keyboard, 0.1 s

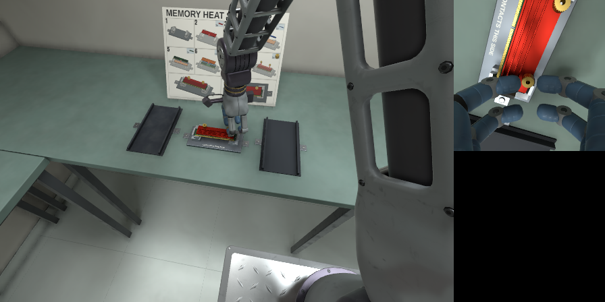R 22 507 460, 0 100 0, -22 0 97, 16, tips 19 -16 131, 18 16 130, -18 16 131, -18 -15 131. Camera 546, 0 81 59, 100 0 0

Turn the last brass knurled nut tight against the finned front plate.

> a2 w3 q13
